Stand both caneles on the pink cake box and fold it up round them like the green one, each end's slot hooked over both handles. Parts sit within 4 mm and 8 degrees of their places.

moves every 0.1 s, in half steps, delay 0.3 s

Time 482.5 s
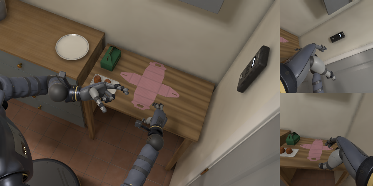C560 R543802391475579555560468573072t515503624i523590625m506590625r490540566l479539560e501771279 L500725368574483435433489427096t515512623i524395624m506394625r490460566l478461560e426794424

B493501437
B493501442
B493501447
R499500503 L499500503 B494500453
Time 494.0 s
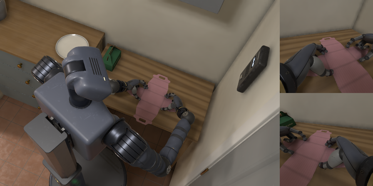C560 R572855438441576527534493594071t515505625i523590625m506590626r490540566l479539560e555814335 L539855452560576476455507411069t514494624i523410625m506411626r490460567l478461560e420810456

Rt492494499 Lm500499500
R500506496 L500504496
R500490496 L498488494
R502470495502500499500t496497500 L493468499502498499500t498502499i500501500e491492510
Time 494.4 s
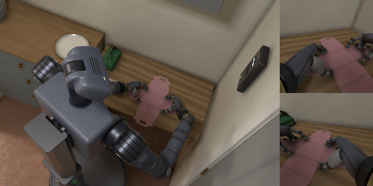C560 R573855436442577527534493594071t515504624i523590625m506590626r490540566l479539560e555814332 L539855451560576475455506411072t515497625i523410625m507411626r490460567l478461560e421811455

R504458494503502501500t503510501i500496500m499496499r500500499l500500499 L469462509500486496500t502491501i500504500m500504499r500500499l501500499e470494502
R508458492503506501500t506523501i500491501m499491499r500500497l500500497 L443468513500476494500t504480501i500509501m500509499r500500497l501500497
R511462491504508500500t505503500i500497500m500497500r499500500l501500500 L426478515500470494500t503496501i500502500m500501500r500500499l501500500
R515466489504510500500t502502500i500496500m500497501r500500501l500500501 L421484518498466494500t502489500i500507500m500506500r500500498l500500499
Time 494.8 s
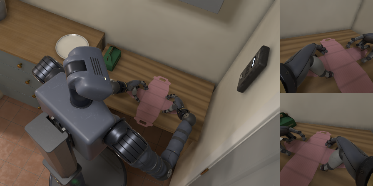C560 R573851436442576528535493594076t509499624i523590625m507590626r490540566l479539560e555814331 L538851451560576477457507410076t512501624i523410625m507410626r490460567l478461560e420810456

R517468489504510500500t501503499i500497499m500496500r500500501l500500501 L422486520498466494500t500505499i500498499m500498500r500500502l500500501e438494470
R517468489505510502500t501514499i500493500m500491499r500500497l500500498 L423488519498466494500i500499500m500501500l500500501e442490474
R517468489505510502500t501500500i500499500m500499500r500500501l501500500 L423488519498466494500t500504500e445490471
R517468489504510500500t501510499i500493500m500493499r500500499l500500499 L423488519500466494500t500499500i500501500m500501500e448490469
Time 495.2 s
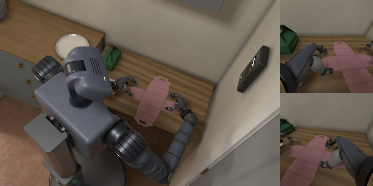C560 R576843434443575533541490591060t515509625i523584626m506585626r490540566l479539559e556813326 L522846455567573491479507402057t515488625i523417625m507416625r490460565l479461559e407810450

R518466490504512500500t500497501i500498500m500500501r500500502l500500502 L423488519500466494500t500498500e452486472
R517468489505512502500t499502500i500496500m500496500l500500501 L423488517498466494500t500497500i500503500m500502500e452484474
R517470489505510502500t499501500i500498500r500500501 L423488519498466494500t500493500i500503500m500504500r500500499l500500499e456484477
R515468489504510500500t500510498i500495499m500495499r500500498l500500499 L425486518498466494500t500498500m500503500l501500500e460482478
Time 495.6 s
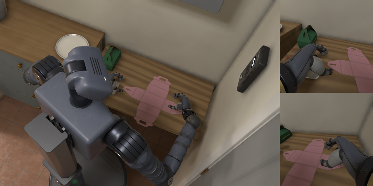C560 R580835432446574541548487587044t516519624i523578625m506578625r490540565l479539558e556812322 L505843460571570508506506400060t515491624i523415625m507416625r490460566l479461560e394808444

R518468490504510500500t500503500i500498500m500498500r499500500l501500500 L425486518500466494500t500492500i500504500m500504500l500500499e461480479
R515468489504510500500t501513498i500493499m500493499r500500498l500501498 L425488518500466494500t500501500i500502500m500501500l500500501
R515470489503510501500t500499501i500498501m500498501r500500501l500500501 L430490518498468494500t500495500i500502500m500502500l500500499
R514474492503508501500t501508498i500495499m500495499r501500500l501500500 L435488516498472494500t500502500r500500501l500500501
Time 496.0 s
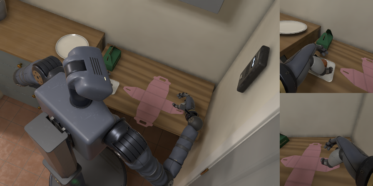C560 R584828429449572548555484582035t515523624i523574625m506574625r490540565l478539559e556812319 L487839465570567525531503405053t515486624i523419625m506419625r490460566l479461559e384804439

R508484494503506501500t499494501i500500501m500500501r500500501l500500501 L451492512498478496500
Rr500500501 L467494509499484498500
Rt499494501 L483498505
L494500502500496500500m500499500
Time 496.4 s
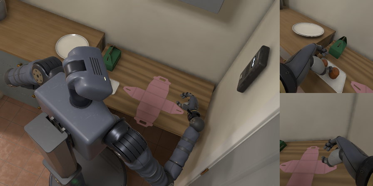C560 R587822428452570553561483577026t516529623i523569625m506570625r490540565l479539559e556811316 L472836469565565540552500415048t515484624i523421625m506421625r490460566l479461559e376799435

hold
hold
hold
L506522504500492500500e517520493
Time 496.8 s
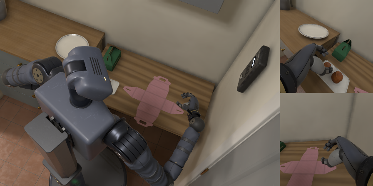C560 R587821427452570554561483577032t515523624i524570626m506571626r490540566l478539559e556811316 L469836471563564544557500418050t515485624i523421625m506421625r490460566l478461560e374797434

L509542507500484500500e534538482
L512550508500482500500
L509548507500484500500
L506540504
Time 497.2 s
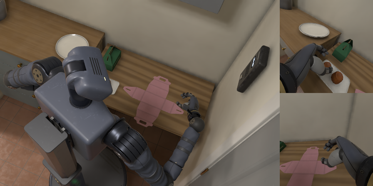C560 R587821427452570554561483577032t515523624i524570626m506571626r490540566l478539559e556811316 L469839471561564546561500420050t515485624i523421625m506420625r490460566l478461560e376799433

R498500501 L501530502500498500500
L498518501
hold
hold
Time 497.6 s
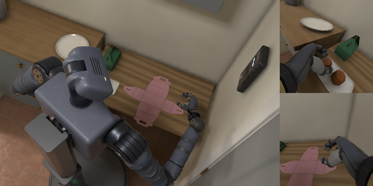C560 R587821427452570554561483577032t515523624i524570626m506571626r490540566l478539559e556811316 L471849473557564552567500426050t515485624i523421625m506420625r490460566l478461560e383807428

Lt500496500i500504500m500504500
Lt500495500i500505500m500505500
Lm500505500
Lt500495500i500505500m500505500
Lt500496500i500505500m500505500
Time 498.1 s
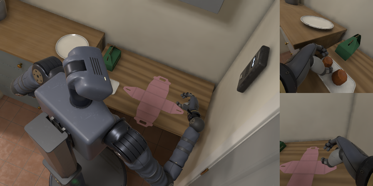C560 R587822427452570554561483577032t515523624i524570626m506571626r490540566l478539559e556811316 L471850473557564552568500426049t515486624i523421625m506421625r490460566l478461560e383807427

Lt500496500i500505500m500505500
Lt500501500i500505500m499500500
Li500505500m500499500
Li500502500
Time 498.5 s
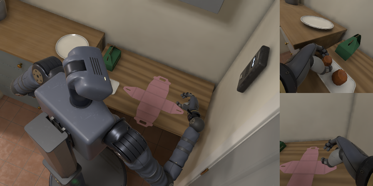C560 R587822427452570554561483577032t515523624i524570626m506571626r490540566l478539559e556811316 L471850473557564552568500426038t515480625i523428625m506427625r490460566l478461560e383807427

Lt500493499m500503499r500500499l501500499
Lt500490499m500505499r500500497l501500497
Li500501499
Li500503499r500500497
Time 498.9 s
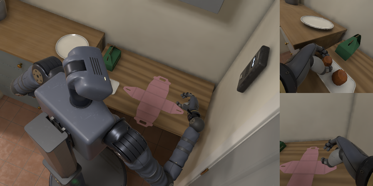C560 R587822428452570554561483577032t515523624i524570626m506571626r490540566l478539559e556811316 L471850473557564552568500426038t515482625i524432626m506427625r490460566l478461560e383807427

Lr500500497l500500497
Lm500505499r500500497
L500496500r500500497
L500478500m500504499l500499498
L502458499e498496510
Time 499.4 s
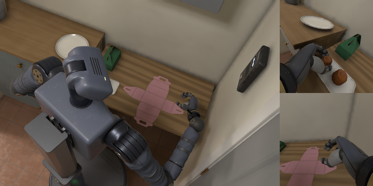C560 R587822427452570554561483577032t515523624i524570626m506571626r490540566l478539559e556811316 L471850473557564552568500426034t515478625i524431625m506428625r490460563l479461557e383807427

L509436496t501494499r500499498e502498514
L521426493500504500500t501494499i500503500m500505499l500499499
L548446485500508500500r500499499
L574474476500512500500r500498499
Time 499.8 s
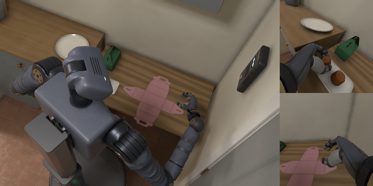C560 R587822427452570554561483577032t515523624i524570626m506571626r490540566l478539559e556811316 L471846473557564552568500426031t515477624i524433625m506430625r490460560l479460554e382807428

L587490470500516500500e568540498
L589498469502518499500e570534501
L590500471502516499500e570532497
L587500470500516500500e571528494
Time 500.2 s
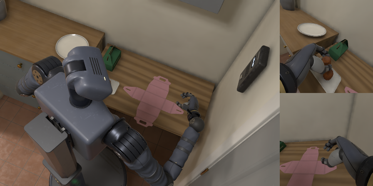C560 R587821428452570553561483577032t515523624i524570626m506571626r490540566l478539559e556811316 L481834469559565548563500423029t516477624i524434625m506431625r490459558l478459553e390811428

L589500469500518500500e569524495
L589500469500518500500e569520495
L587500470500516500500e570516497
L587500470499516498500e570512497
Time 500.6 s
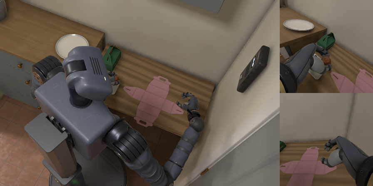C560 R587821428452570553561483577032t515523624i524570626m506571626r490540566l478539559e556811316 L501834462565564541553500415029t516477624i524434625m506431625r490458558l478459553e406819428

L589500469497516499500e568508498
L587500470498516501500e568504498
L587500470500518500500e568502496
R500500500 L587500470500518500500e568498496
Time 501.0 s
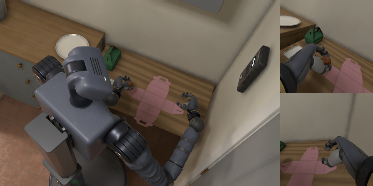C560 R587822427452570553561483577032t515523624i524570626m506571626r490540566l478539559e556811316 L522834455569564533542500409029t516476624i524434625m506431625r490458558l478459553e422823427

L587500470500516500500e568494498
L586504473500516500500e566492497
L574524480499512498500e552492496
L556542490499508498500
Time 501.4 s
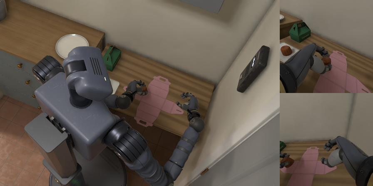C560 R587822427452570553561483577032t515523624i524570626m506571626r490540566l478539559e556811316 L542835448573565523530500405029t516476624i524434625m506431625r490458558l478459553e437823426

L533544497t500493499i499503499
L514536503
L503522503
hold
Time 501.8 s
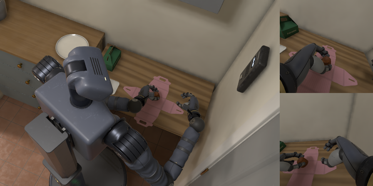C560 R587822427452570554561483577032t515523624i524570626m506571626r490540566l478539559e556811316 L558840443575564516521500402029t516476624i524434625m506431625r490458558l478459553e450821424

hold
L500500500
hold
hold
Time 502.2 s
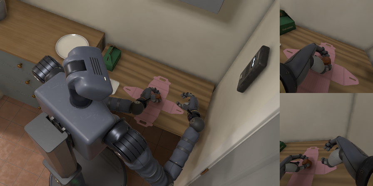C560 R587822427452570554561483577032t515523624i524570626m506571626r490540566l478539559e556811316 L561845443575564516521500402028t515476624i523435625m506431625r490458558l478459553e451821424

L506510500
L513522499500502500500
L511522500e510496509
L506516500e509494516
L502514499e507496517
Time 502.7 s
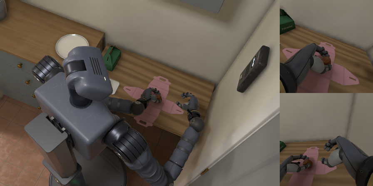C560 R587821427452570554561483577032t515523624i524570626m506571626r490540566l478539559e556811316 L562847443575564516521500402028t515476624i523435625m506431625r490458558l478459553e452821423

L498514501t501496499i500502500e504496514
Lt500498500i500501500m500501500e501498508
L498504501t500501500i500499500m500499500
Lt499502500i500497500m500497500
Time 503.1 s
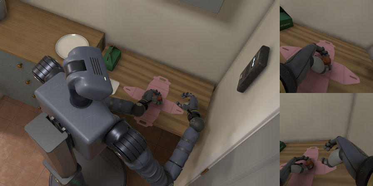C560 R587822427452570554561483577032t515523624i524570626m506571626r490540566l478539559e556811316 L563850443575564515520500402028t515476624i523435625m507431625r490458558l478459553e454820426

Lt499503500i500496500m500496500
Lt499503500i500495500m500495500
Lt500503500i500497500m500497500
hold
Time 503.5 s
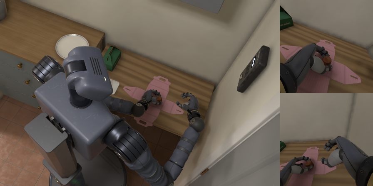C560 R587822427452570554561483577032t515523624i524570626m506571626r490540566l478539559e556811316 L563851443575564515520500402032t516478625i524433625m507430625r490458558l478459553e454820427

hold
Lt500499500i500498500r500500502l500501502
Lt500502500i500494500m500497500l500501504
Lt500504500i500492500m500495500r500503504
L500498500r500502504l500500503
Lr499500503
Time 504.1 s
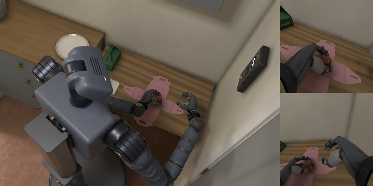C560 R587822427452570554561483577032t515523624i524570626m506571626r490540566l478539559e556811316 L563851443575564515520500402039t515481625i524428625m507426625r490458559l478460554e454820427

Lr499499503l501500502
Lr500500502
Lr500500502
Lr500500501l500501501
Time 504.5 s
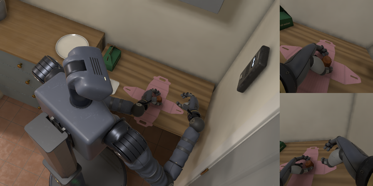C560 R587822427452570554561483577032t515523624i524570626m506571626r490540566l478539559e556811316 L563851443575564515520500402049t515485625i524421625m507421625r490459563l478460558e454820427

Lr500500501
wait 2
L496478500
L490454498
L481434497
L470426500e482502514
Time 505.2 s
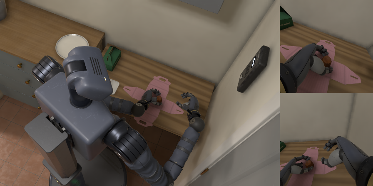C560 R587822427452570554561483577032t515523624i524570626m506571626r490540566l478539559e556811316 L563850443575564515520500402049t515485625i524421625m507421625r490459566l478461560e454820427

L444448510e456504525
L419478523e427508528
L408494529e409504527
L406500530e406498528
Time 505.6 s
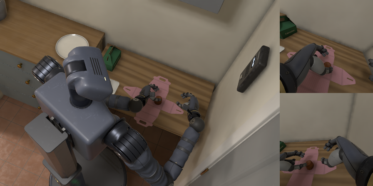C560 R587822427452570554561483577032t515523624i524570626m506571626r490540566l478539559e556811316 L557836443575564515520500402049t515485625i524421625m507421625r490459566l478461560e451820429

L406502530500502500500e404492529
L408502529e401484528
L408502529e402476525
L406502530e400468526
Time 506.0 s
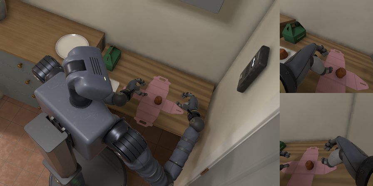C560 R587821428452570554561483577032t515523624i524570626m506571626r490540566l478539559e556811316 L537835449575564515520500402049t515485625i524421625m507421625r490459566l478461560e432821435

L406502530e401458528
L406502530e401448528
L406502530e403440527
L408500529e408430528
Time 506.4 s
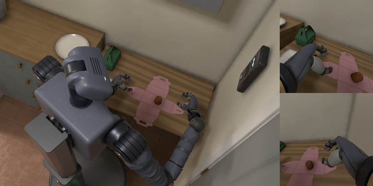C560 R587821428452570554561483577032t515523624i524570626m506571626r490540566l478539559e556811316 L516835456575564514519500402049t515485625i524421625m507421625r490459566l478461560e410816441

L412500528500502500500e416422526
L420502527e428420525
L439502519e450434521
L458500513
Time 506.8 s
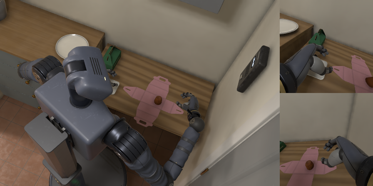C560 R587821428452570554561483577032t515523624i524570626m506571626r490540566l478539559e556811316 L495835463575564514519500402049t515485625i524421625m507421625r490459566l478461560e388802448

L477500507
hold
hold
hold
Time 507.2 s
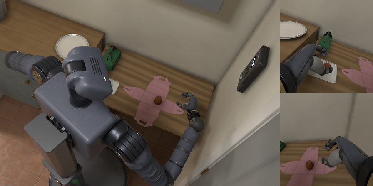C560 R587821428452570554561483577032t515523624i524570626m506571626r490540566l478539559e556811316 L483835467575564513518499402049t515485625i524421625m507421625r490459566l478461560e376787452

L503516501
L507532501
L512540502
L514544503
L509540501
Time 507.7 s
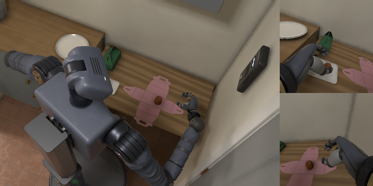C560 R587822427452570554561483577032t515523624i524570626m506571626r490540566l478539559e556811316 L483837467575564514518500402049t515485625i524421625m507421625r490459566l478461560e376787452

L504532500
L502526499
L500520500e508508499
L498512501e505504502
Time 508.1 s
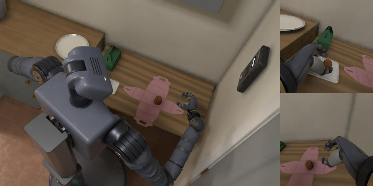C560 R587822428452570553561483577032t515523624i524570626m506571626r490540566l478539559e556811316 L485846468575564514518500402049t515485625i524421625m507421625r490459566l478461560e378793449

L500504500e503502501
hold
Lt500495500i500505500m500505500
hold
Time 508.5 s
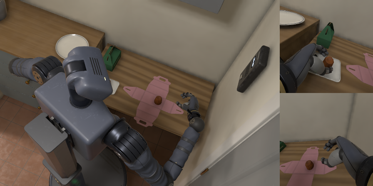C560 R587822427452570554561483577032t515523624i524570626m506571626r490540566l478539559e556811316 L485850468575564514518500402050t515486625i524421625m507421625r490459566l478461560e380795448

Lt500495500i500505500
Lt500495500i500504500m500505500
Lt500495500i500504500m500505500
Li500504500
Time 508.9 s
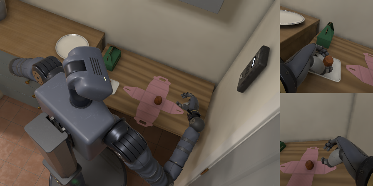C560 R587821427452570554561483577032t515523624i524570626m506571626r490540566l478539559e556811316 L485850467575564514518500402042t515482625i524425625m507425625r490459566l478461560e380795448

Lt500500499i500504500m500499500
Lt500496499i500501500m499502499
Lt500492499i500501500m499503499r500500498l501499498
Lt500491499r500500497
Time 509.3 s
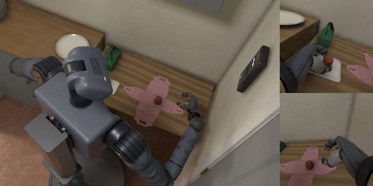C560 R587821428452570554561483577032t515523624i524570626m506571626r490540566l478539559e556811316 L485850467575564514518500402036t515480625i524429625m507428626r490459566l478461560e380795448

Li499502499l501500497
Li499503499m500504499r500500497l500500498
Lr500500497l500500498
Ll500500498
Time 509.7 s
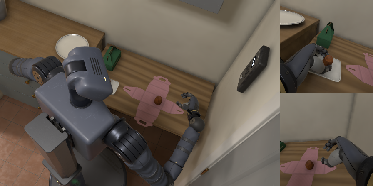C560 R587821427452570554561483577032t515523624i524570626m506571626r490540566l478539559e556811316 L485850467575564514518500402035t515478624i524429626m506428625r490459564l479460558e380795448

Lr500500497l500499498
L500488500
L500468500
L504446498500498500500i500503500m500504499r500499499l500499499
L513428495
L536434487e524514510
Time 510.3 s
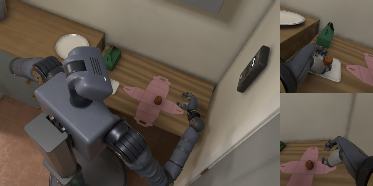C560 R587822428452570554561483577032t515523624i524570626m506571626r490540566l478539559e556811316 L485849467575564514518500402033t515477624i523430625m506429625r490459559l478460554e379794448

L567460479e554552495
L588484472e580578478
L594496470e590578471
L593500468e594568472
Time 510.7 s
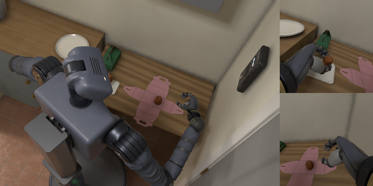C560 R587821427452570554561483577032t515523624i524570626m506571626r490540566l478539559e556811316 L489836466575565514519500402032t515477624i523430625m506429625r490459558l478459553e381794450

L591500469e597558473
L589500469500498500500e599548472
L589500469e599536472
L591500469e597528473
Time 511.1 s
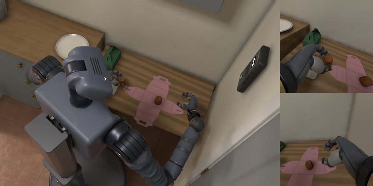C560 R587822428452570553561483577032t515523624i524570626m506571626r490540566l478539559e556811316 L509834460575564514519500402032t515477624i523430625m506430625r490459558l478459553e400810445

L591500469e596520471
L582514474e582512474
L567536485e562506478
L547546493e540504486
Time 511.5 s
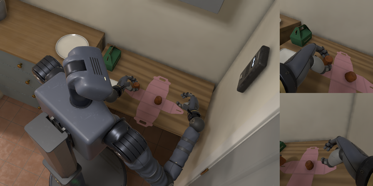C560 R587821428453570553561483577032t515523624i524570626m506571626r490540566l478539559e556811316 L530834453575564515520500402032t515477624i523431625m506430625r490459558l478459553e422819438

L525542498e520502492
L509528501e507500495
L501512502e502500499
L500504500
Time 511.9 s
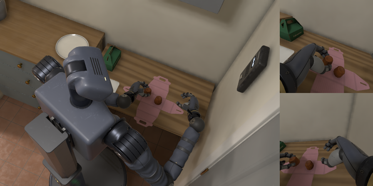C560 R587822427452570554561483577032t515523624i524570626m506571626r490540566l478539559e556811316 L545841449575565515520500402032t515477624i523431625m506430625r490459558l478459553e437821433

hold
hold
hold
L501512497
